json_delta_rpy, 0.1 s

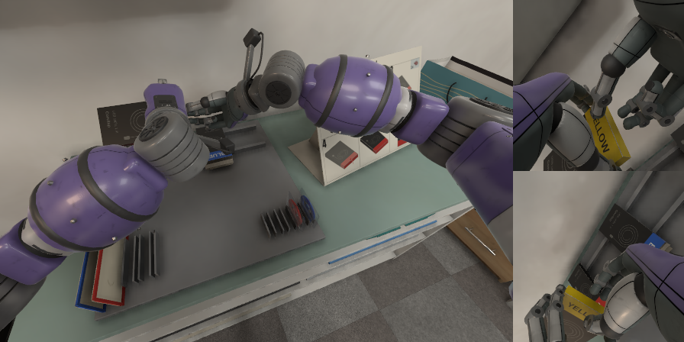R 581 -12 228, 21 97 -14, 58 -24 -78, 28, tips 15 26 124, 24 69 125, 6 70 125, -10 40 66. L 589 27 220, 62 20 -76, -78 9 -62, 81, tips 16 -1 125, 24 -97 126, 6 -96 125, -10 -43 55. Base. Head -19 49. Camera 167 -25 488, 62 -21 -76, -32 -95 0

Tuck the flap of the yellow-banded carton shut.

{"right": {"position": {"x": 1.9, "y": -0.4, "z": -2.5}, "rotation": {"roll": 1.7, "pitch": -0.1, "yaw": 1.2}, "grip": 0.28, "middle": {"middle_x": 0.0, "middle_y": -1.1, "middle_z": 0.2}}, "left": {"grip": 0.68}}
